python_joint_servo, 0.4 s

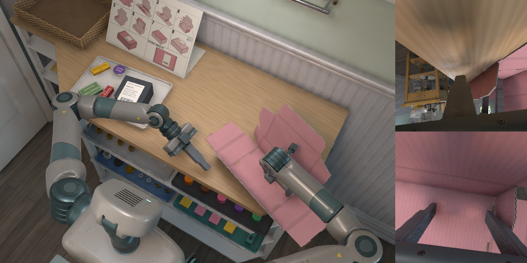R joints 92 46 -90 121 -104 91 -87, 579 -232 877, 26 -9 -96, -33 -95 0, 102. L joints 67 49 -75 123 -76 44 -33, 480 17 895, -5 -84 -53, 100 -7 0, 0. Torso joints 599. Base. Camera -110 -291 2224, 45 27 -85, 54 -84 2
right.servo_j([1.599, 0.805, -1.571, 2.104, -1.819, 1.592, -1.514])
right.gripper.move(0.102)
left.servo_j([1.176, 0.852, -1.302, 2.147, -1.329, 0.769, -0.574])
left.gripper.move(0.000)
torso.move(0.599)
base.move(0.000, 0.000, 0.000)

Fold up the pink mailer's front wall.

right.servo_j([1.574, 0.809, -1.583, 2.101, -1.832, 1.564, -1.534])
left.servo_j([1.161, 0.860, -1.299, 2.133, -1.304, 0.773, -0.616])
left.gripper.move(0.001)
torso.move(0.598)
